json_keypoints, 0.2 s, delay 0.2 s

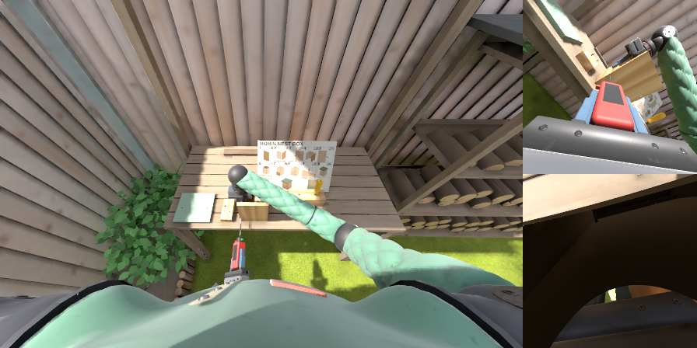R 557 102 850, -12 1 -99, -1 -100 -1, 15. L 329 103 821, 100 1 0, 1 -70 71, 42. Base. Head 0 52. Camera 133 3 1644, 61 0 -79, 0 -100 0
{"right": {"points": [572.3, 100.7, 969.1, 557.5, 119.6, 850.2, 557.3, 84.2, 849.9]}, "left": {"points": [209.2, 101.8, 821.8, 329.4, 80.8, 843.4, 329.0, 124.4, 799.5]}, "base": [0.0, 0.0, 0.000], "head": [0.000, 0.906]}

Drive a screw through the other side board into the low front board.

{"right": {"points": [566.1, 101.6, 965.2, 549.2, 113.3, 846.6, 549.2, 93.0, 846.3]}, "left": {"points": [223.9, 102.5, 822.0, 343.8, 84.1, 841.4, 344.1, 120.9, 804.7]}, "base": [0.1, 0.0, 0.000]}
